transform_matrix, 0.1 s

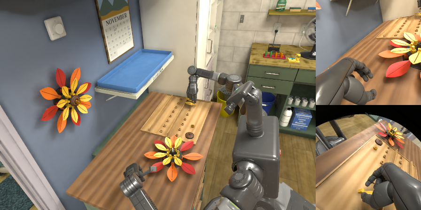R 475 -488 63, -11 -5 -99, -15 99 -4, 7, tips 15 31 124, 16 63 126, 6 44 74, -10 40 66, -21 40 59. L 533 248 63, -8 -37 -93, -78 60 -17, 26, tips 15 -26 124, 24 -68 126, 6 -67 125, -10 -40 66, -21 -39 60. Base. Camera 145 752 920, 38 -73 -57, -90 -42 -6
right matrix: -0.982 -0.155 -0.107 0.475 -0.150 0.987 -0.053 -0.488 0.113 -0.036 -0.993 0.063; gripper: 0.007; thumb: 0.015 0.031 0.124; index: 0.016 0.063 0.126; middle: 0.006 0.044 0.074; ring: -0.010 0.040 0.066; little: -0.021 0.040 0.059
left matrix: -0.620 -0.780 -0.083 0.533 -0.708 0.602 -0.369 0.248 0.338 -0.169 -0.926 0.063; gripper: 0.026; thumb: 0.015 -0.026 0.124; index: 0.024 -0.068 0.126; middle: 0.006 -0.067 0.125; ring: -0.010 -0.040 0.066; little: -0.021 -0.039 0.060
base: 0.000 0.000 0.000

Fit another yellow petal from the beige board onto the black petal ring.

right matrix: -0.982 -0.154 -0.107 0.474 -0.149 0.987 -0.052 -0.487 0.114 -0.035 -0.993 0.063; little: -0.021 0.040 0.060
left matrix: -0.620 -0.780 -0.083 0.533 -0.708 0.602 -0.369 0.248 0.338 -0.170 -0.926 0.063; middle: 0.006 -0.068 0.125; ring: -0.010 -0.040 0.067
